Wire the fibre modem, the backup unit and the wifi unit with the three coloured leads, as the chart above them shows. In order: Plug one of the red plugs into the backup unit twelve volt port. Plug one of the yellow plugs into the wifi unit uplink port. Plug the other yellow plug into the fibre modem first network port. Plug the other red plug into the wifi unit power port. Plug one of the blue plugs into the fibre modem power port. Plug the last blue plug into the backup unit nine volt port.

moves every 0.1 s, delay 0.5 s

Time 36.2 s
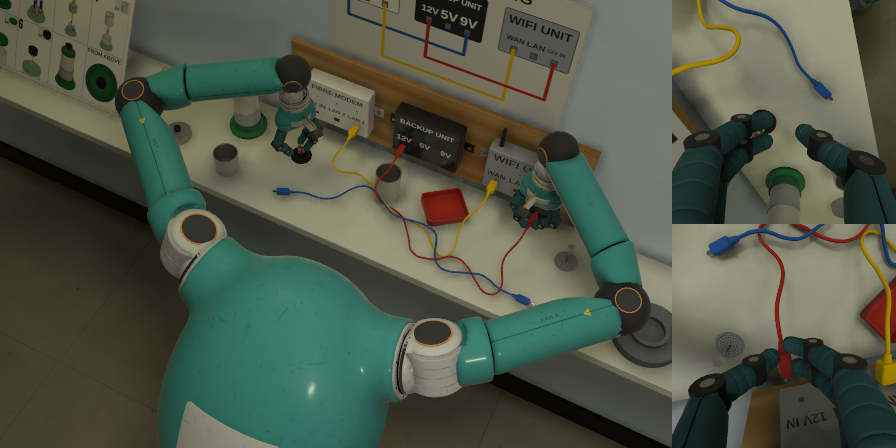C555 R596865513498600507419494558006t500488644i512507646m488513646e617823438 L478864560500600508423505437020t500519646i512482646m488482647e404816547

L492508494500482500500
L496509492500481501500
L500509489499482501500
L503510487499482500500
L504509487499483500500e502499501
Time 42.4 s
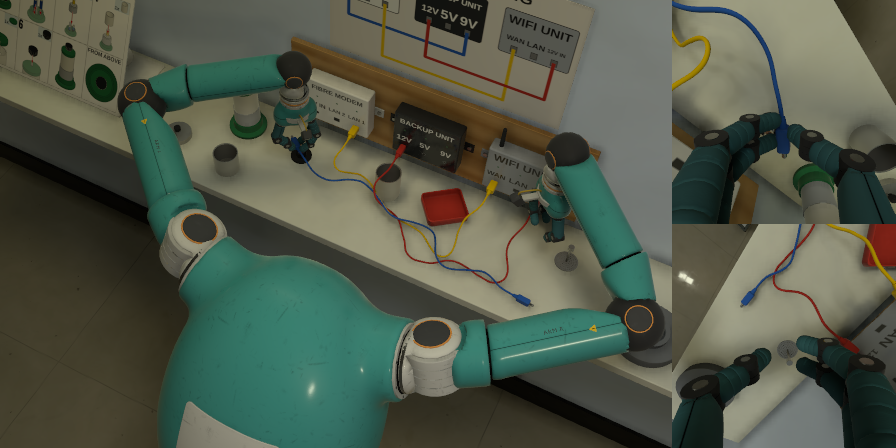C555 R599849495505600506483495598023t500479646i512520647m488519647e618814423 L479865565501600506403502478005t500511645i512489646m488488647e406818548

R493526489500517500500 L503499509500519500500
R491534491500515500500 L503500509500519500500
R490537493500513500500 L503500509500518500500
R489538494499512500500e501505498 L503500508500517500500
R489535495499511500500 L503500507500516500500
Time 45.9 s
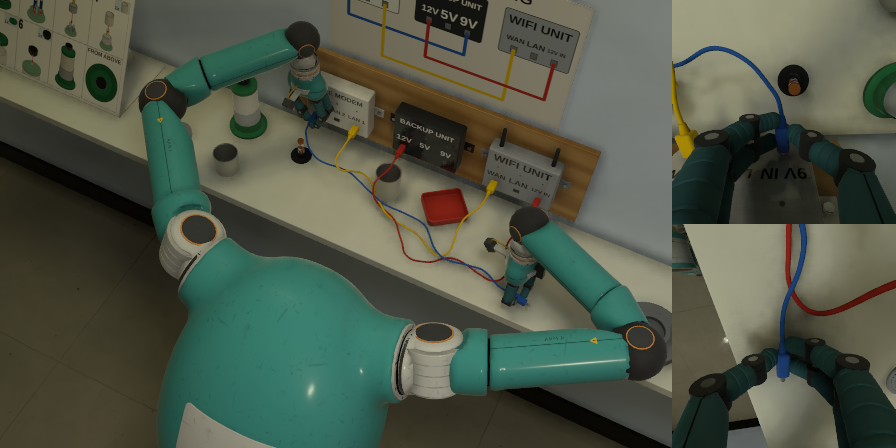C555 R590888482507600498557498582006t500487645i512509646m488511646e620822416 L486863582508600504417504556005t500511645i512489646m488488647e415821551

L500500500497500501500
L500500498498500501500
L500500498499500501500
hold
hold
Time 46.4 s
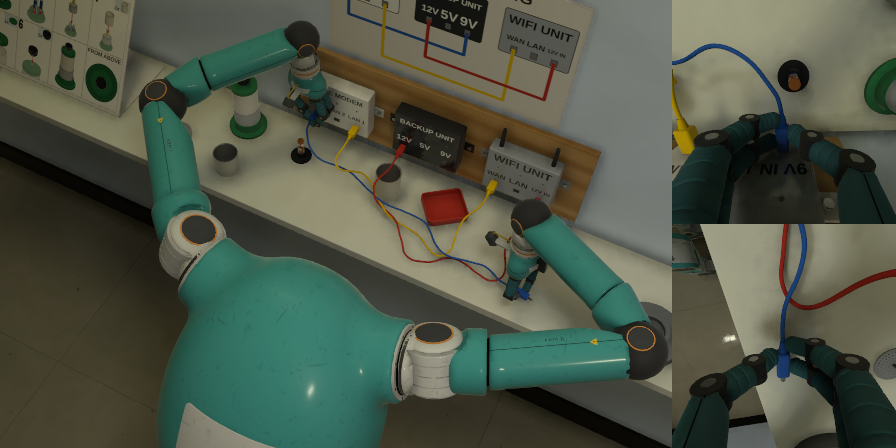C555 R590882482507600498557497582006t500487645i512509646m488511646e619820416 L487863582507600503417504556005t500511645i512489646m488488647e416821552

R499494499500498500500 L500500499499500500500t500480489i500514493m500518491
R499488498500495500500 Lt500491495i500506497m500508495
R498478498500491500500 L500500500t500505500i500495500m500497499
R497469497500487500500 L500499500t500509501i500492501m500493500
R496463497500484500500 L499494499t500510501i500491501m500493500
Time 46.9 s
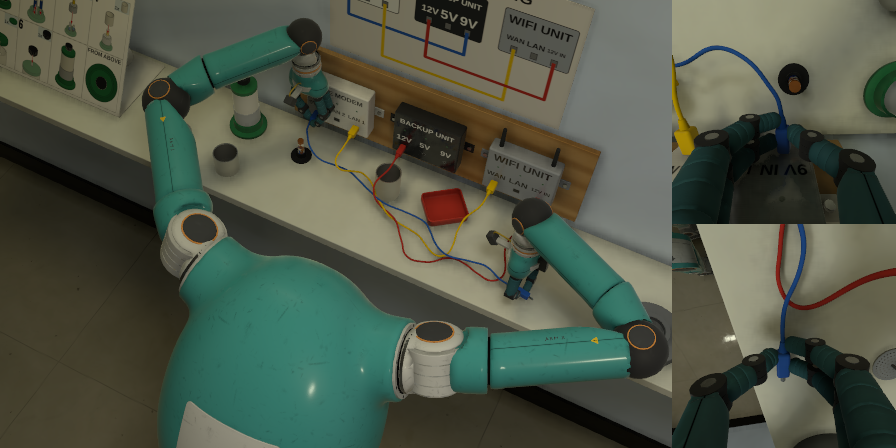C555 R590882482507600498557497582006t500487645i512509646m488511646e619820416 L487863582506600501417505556005t500511645i512489646m488488647e417821552

R495462499500482500500e498487499 L498487498502500499500t500508501i500494501
R492467504500481500500 L494481495504500496500t500503500i500498500m500498500e485488495
R488475509500481500500 L490478491506500493500t500504500i500496500m500496500
R483485517500482500500 L486481489509501490500t500511500i500488500m500488500
R479494523500482500500 L484486487511501487500t500514500i500485500m500486500
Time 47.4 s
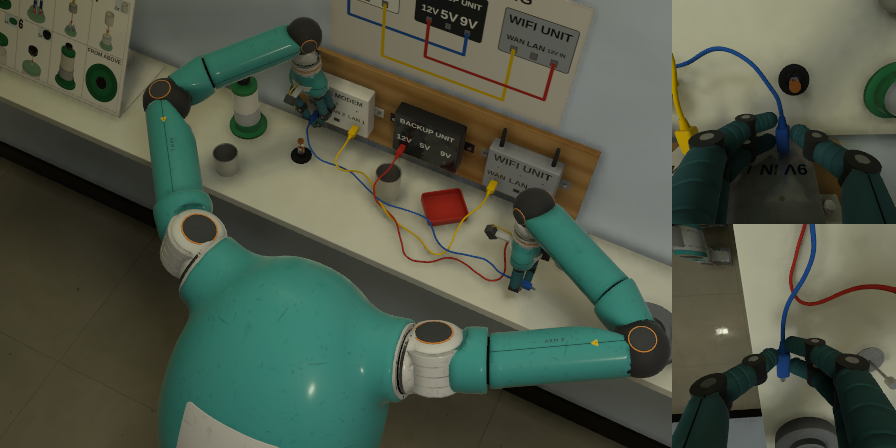C555 R589868481507600500539497592006t500487645i512509646m488511646e619816414 L487862582506600500417505555018t500518645i512483646m488483647e417821552

R476499526500481500500 L483489486511500486500m500488500
R476501527500481500500 L483489486511501486500
R475502528500482500500 L483488486512501486500
R475501528500482500500e490502537 L483488486511500486500
R476501528501482500500e488495533 L482488486511499485500
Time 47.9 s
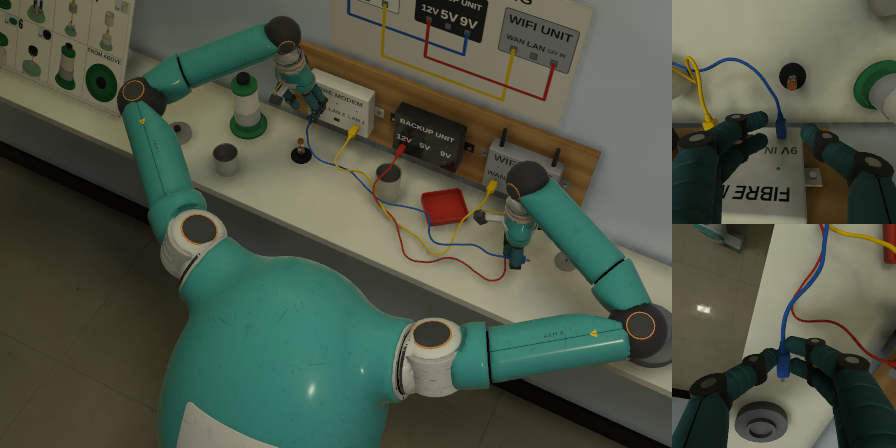C555 R581857488507600503504497600006t500487645i512509646m488511646e618815426 L481852577521597515418510557041t500530646i512472647m488472647e401816545

R475501528501481500500e487494531 L483488485511499485500
R475501528501481500500 L485489486510499487500
R476502528501481500500 L486491489508499488500
R478502527501482500500 L491494493506500491500
R479502527501482500500 L495496495504500494500
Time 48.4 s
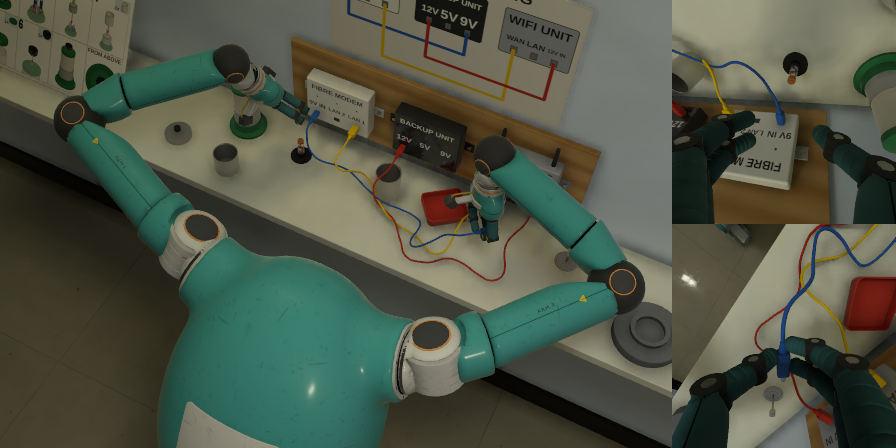C555 R567857506506600505466497594006t500487645i512509646m488511646e614817447 L471844569548580537422519560053t500535645i512465647m488466647e376807523

R483504526500482500500 L497498498
R489506525500482500500 L499499500
R493507524501482500500
R494508523501482500500
R494507521501483501500
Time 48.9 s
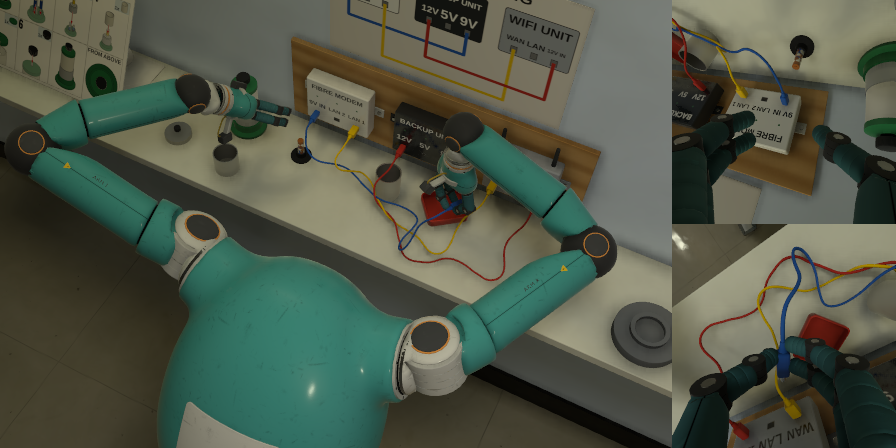C555 R554858521504600507435497576006t500487645i512509646m488511646e605818464 L466840565559566547425524562053t500535645i512465647m488466647e367799501

R495506519501485501500
R497505513501489500500
R498503508501494500500e497498503
R499501504501497500500
hold
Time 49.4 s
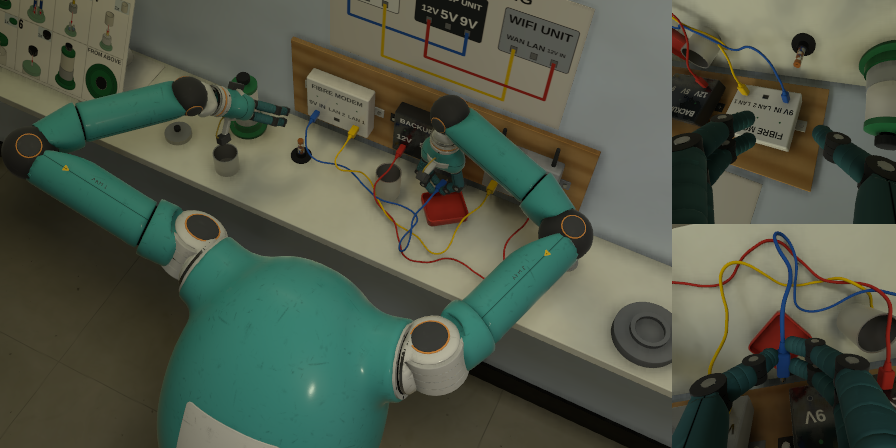C555 R551862533501600508415497552006t500487645i512509646m488511646e598821473 L466840565559566546425524562053t500535645i512465647m488466647e366799501

hold
hold
R502501505
R504503510500500499500
R504504512
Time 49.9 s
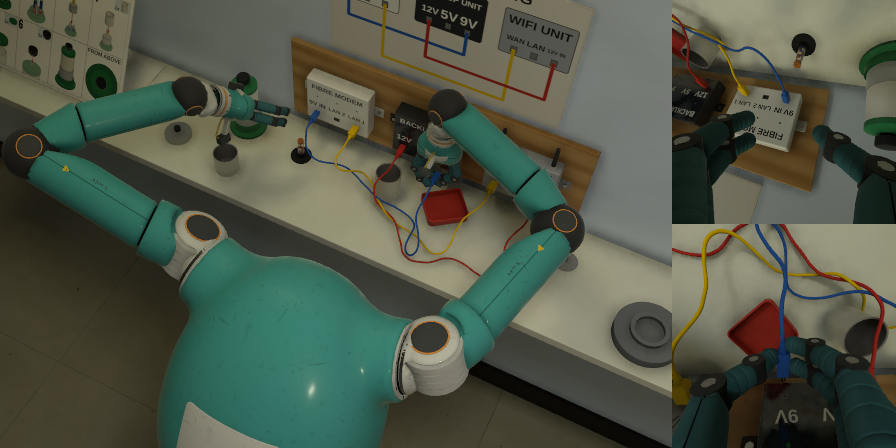C555 R550863537500600509409496542006t500487645i512509646m488511646e596821475 L466840565560566546425524562053t500535645i512465647m488466647e366799501

R504503513
R504502511
R504500508501500499500
R505500508502500499500
R505501509504500499500
R505501510504500498500
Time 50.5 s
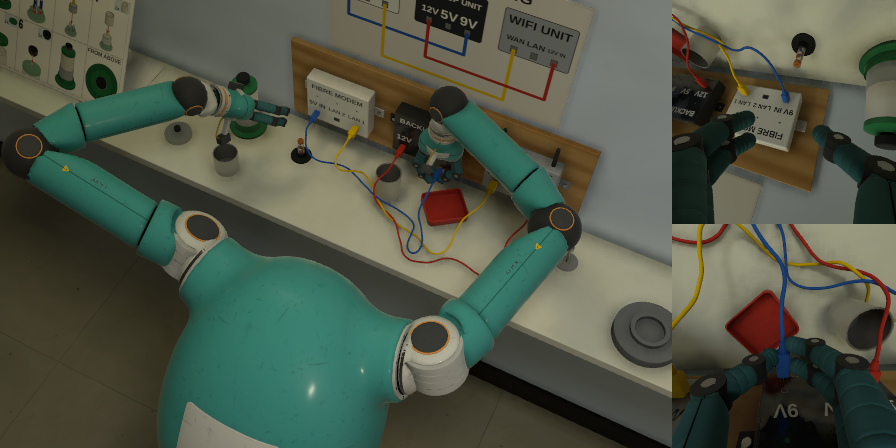C555 R551864541501600509409497542006t500487645i512509646m488511646e594822477 L466840565559566546425524562053t500535645i512465647m488466647e366799501

R506501511504500498500
hold
hold
R503500504500501500500
R501499502498501501500
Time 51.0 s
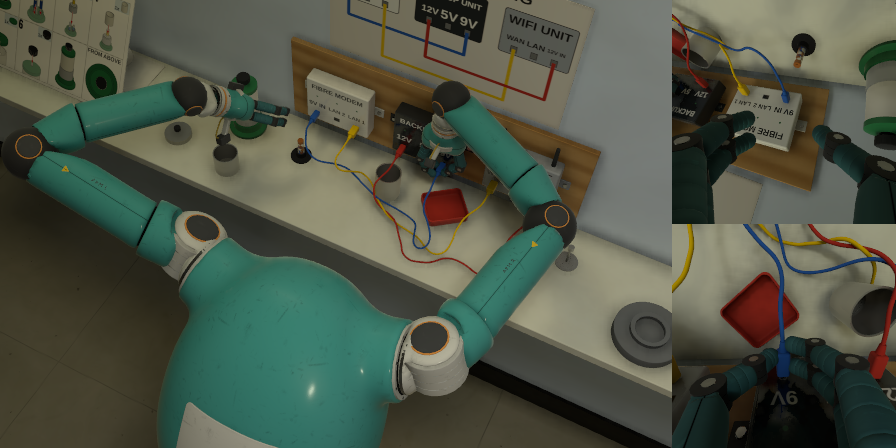C555 R553865545502599512409497541006t500487645i512509646m488511646e593822478 L466840565560566546425524562053t500535645i512465647m488466647e366799501

R500499500497500502500
R499499498498500502500
R499499498499500501500
hold
hold
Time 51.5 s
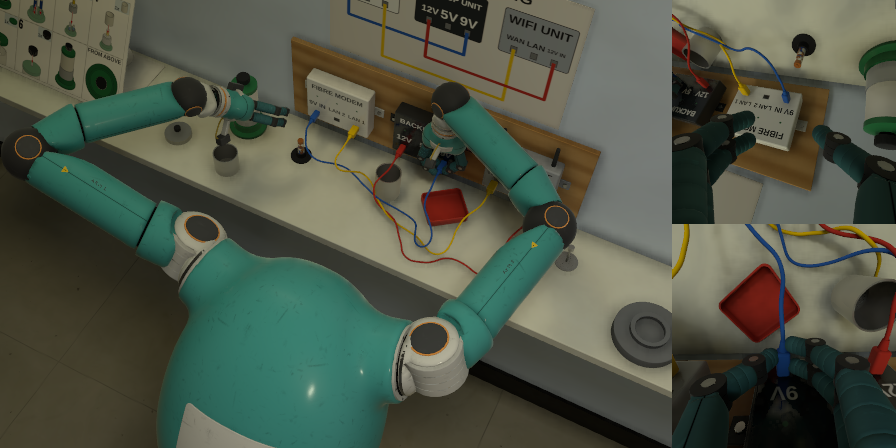C555 R554865546503599511409498541006t500487645i512509646m488511647e593822478 L466840565560566546425524562053t500535645i512465647m488466647e366799501

R499499499499500500500t500521489i500484492m500483492
Rt500510495i500494496m500493496
Rt500497499i500506499m500504499
R500498499t500493500i500510500m500508500
R499493499t500492501i500511501m500509501
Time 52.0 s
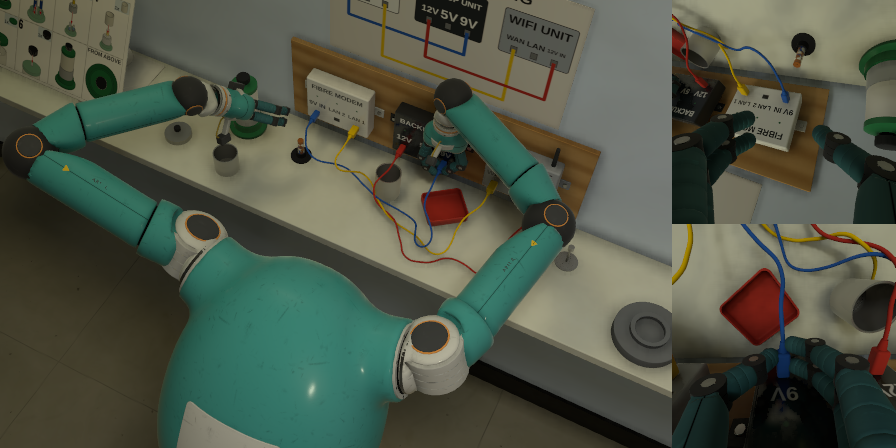C555 R554865546501600510409497541006t500487645i512509646m488511647e593822478 L466840565559566546425524562053t500535645i512465647m488466647e366799501

R499487497502500500500i500508501m500507501
R499482493505500499500t500497501i500503501m500503501
R499478488508500499500t500496500i500504500m500504500
R499480483512499499500t500488500i500512500m500512500
R499486479516499498500t500486500i500514500m500514500
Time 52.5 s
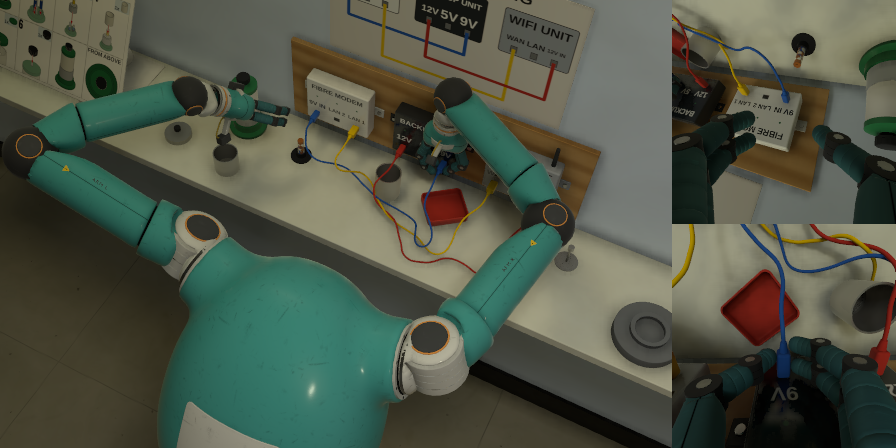C555 R554864545501600509409497541018t500482645i512516646m488517646e593822478 L466840565559566546425524562053t500535645i512465647m488466647e366799501

R499488478517499499500e524496471
R499488477517499499500e522494470
R499488478517500499500
R499489478517500500500
R499488478517500500500
